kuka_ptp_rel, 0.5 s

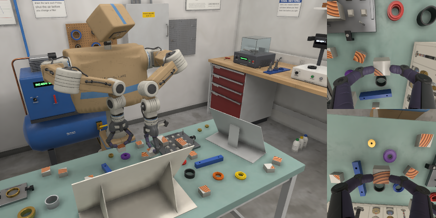R joints 97 -1 -109 109 -70 0 108, 283 -61 97, 0 0 -100, -2 100 0, 31, tips 0 -25 130, 0 23 131. L joints 101 -5 -119 81 -62 15 -2, 388 58 98, -1 0 -100, 100 2 -1, 31, tips 0 25 131, 0 -22 131. Torso joints 612. Base. Camera 1225 -324 728, -80 43 -41, 48 88 -1

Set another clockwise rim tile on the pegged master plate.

R: PTP_REL {A1 0.64, A2 -4.20, A3 -0.74, A4 -0.12, A5 1.12, A6 0.10, A7 4.53}
R: GRIP(16.4)
L: PTP_REL {A1 -0.15, A2 -0.61, A3 -0.30, A4 -0.61, A5 -0.07, A6 0.13, A7 -0.44}
L: GRIP(16.1)
SET_torso({t1 1.7})
